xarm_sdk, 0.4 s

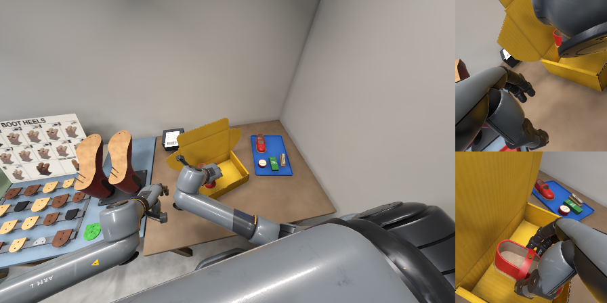R 481 -33 106, 32 22 -92, 29 -95 -13, 49, tips 17 10 124, 26 77 125, 6 75 124, -15 75 121. L 391 156 138, 0 1 -100, -98 21 0, 62, tips 17 -8 123, 27 -86 124, 6 -86 125, -16 -87 121. Base. Head -17 52. Camera 122 -21 714, 59 -19 -78, -30 -95 0
right.set_servo_cartesian([480.7, -32.9, 105.8, -172.2, -21.7, 14.2])
right.set_gripper_position(437)
right.move_thumb(17.2, 10.4, 123.6)
right.move_index(26.3, 77.2, 124.8)
right.move_middle(5.6, 75.1, 124.2)
right.move_ring(-15.1, 75.3, 120.9)
left.set_servo_cartesian([390.8, 156.0, 137.7, -180.0, 0.4, -101.9])
left.set_gripper_position(547)
left.move_thumb(17.1, -7.5, 123.3)
left.move_index(27.1, -85.8, 124.4)
left.move_middle(5.6, -86.0, 124.5)
left.move_ring(-16.2, -86.7, 120.8)
base.move(0.0, 0.0, 0.0)
head.move(-17.3, 51.7)

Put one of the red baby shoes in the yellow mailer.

right.set_servo_cartesian([492.4, -22.6, 47.2, -171.4, -21.5, 14.4])
right.set_gripper_position(306)
right.move_thumb(18.1, 27.1, 121.7)
right.move_index(25.4, 67.8, 123.6)
right.move_middle(5.6, 70.3, 123.1)
right.move_ring(-15.2, 71.8, 120.3)
left.set_servo_cartesian([391.0, 155.1, 137.7, -180.0, 0.4, -101.9])
left.move_thumb(17.2, -7.6, 123.4)
left.move_index(26.7, -86.0, 124.4)
left.move_middle(5.6, -86.1, 124.6)
left.move_ring(-16.2, -86.9, 121.1)
head.move(-17.1, 51.6)
